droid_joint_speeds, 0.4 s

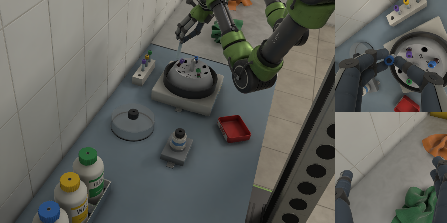R joints 58 -3 113 56 -70 57, 452 -606 256, 60 -60 -54, -72 -69 -4, 126, tips 0 -75 146, 12 74 147, -12 74 147. L joints -45 14 108 13 -107 102, 451 -93 236, 41 24 -88, -46 -78 -42, 7, tips 0 12 144, 12 -13 146, -12 -12 146. Torso joints 727. Base. Camera 173 1145 973, 18 -74 -65, -94 -32 11

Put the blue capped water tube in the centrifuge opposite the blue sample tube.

[0.00, 0.00, 0.00, 0.00, 0.00, 0.00, 0.00, 0.000, 0.000, 0.000, 0.000, 0.000, 0.000, 0.000, 0.000, 0.000, -0.18, -0.09, 0.08, -0.09, 0.00, 0.16, 1.00, 0.000, 0.000, 0.000, 0.000, 0.000, 0.000, 0.000, 0.000, 0.000, 0.000, 0.000, 0.000, 0.000]
